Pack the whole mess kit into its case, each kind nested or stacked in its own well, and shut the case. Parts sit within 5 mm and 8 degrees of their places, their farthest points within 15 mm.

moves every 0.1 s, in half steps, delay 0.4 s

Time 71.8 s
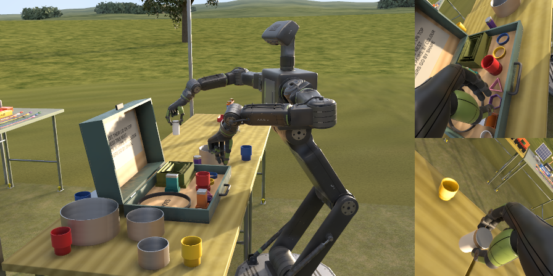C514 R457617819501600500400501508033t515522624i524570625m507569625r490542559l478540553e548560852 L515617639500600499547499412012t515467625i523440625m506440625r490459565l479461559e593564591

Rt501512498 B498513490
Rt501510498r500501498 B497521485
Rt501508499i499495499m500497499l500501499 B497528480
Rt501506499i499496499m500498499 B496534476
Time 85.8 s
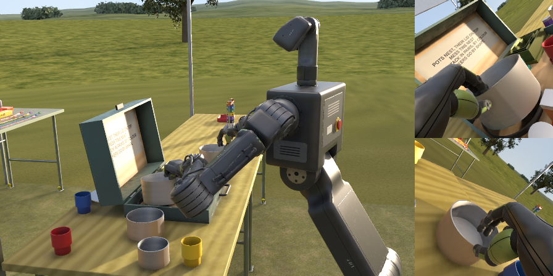C514 R520640774480592533450461578022t515528624i524566625m506566625r490540566l478539560e611577717 L469633622473587541547549427000t514458624i523443625m506444626r490457556l478458551e490600508

Lm499514491
hold
hold
R501506498 L499502496505498503500
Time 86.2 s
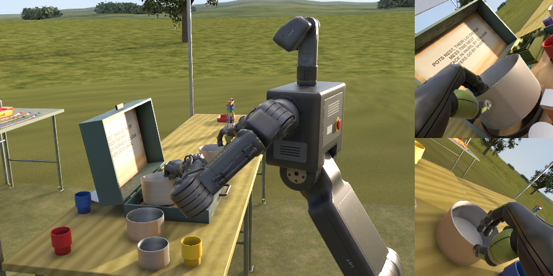C514 R520639774480592533450461577022t515528624i524566625m506566625r490540566l478539560e611577717 L469633622473587541547549427000t514458624i523443625m506444626r490457556l478458551e490600508

R501514498 L498506494510498506500
R501524498 L498510492510500507500
R502528499t500505500i500495500m500495500 L498512492511500509500
R502526499 L498512492513500509500
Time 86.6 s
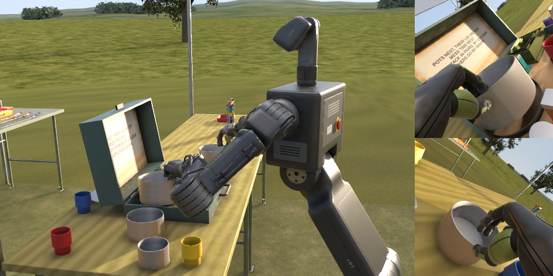C514 R520640774480592534450461578022t515528624i524566625m506566625r490540566l478539560e611577717 L469633622472587541547550428000t514458624i523443625m504445625r490457556l478458551e491600508

R499520498t500505500i500495500m500495500 L500514492512500507500e522516490
Rt500504500i500495500m500495500 L500518492510500507500e521516494
R501502498t500504500i500495500m500495500 L500524494508498506500e524522497
R501496498500500500500t500504500i500494500m500495500 L501526496e523524502
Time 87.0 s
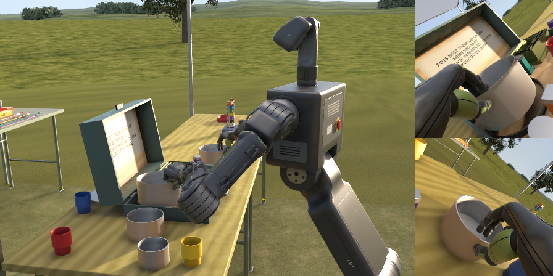C514 R520646774480592534450461577015t515532624i524562626m506562625r490540566l478539560e609580716 L468636621468582548544558431000t514458624i523443625m504445625r489457556l478458551e496604505

Rt500504500i500494500m500495500 L499524498501500502500t503487495i499509497m501511494e518520503
Rt500504500i500494500m500495500 L499518498t501496499i500503499m501504498
Rt500500499i500498499m500499499 Lt501501500i500498500m500499500
Rt500508497i498495497m500497498r500500499l500500499 L501500498502500499500t501503500i500495500m499497500
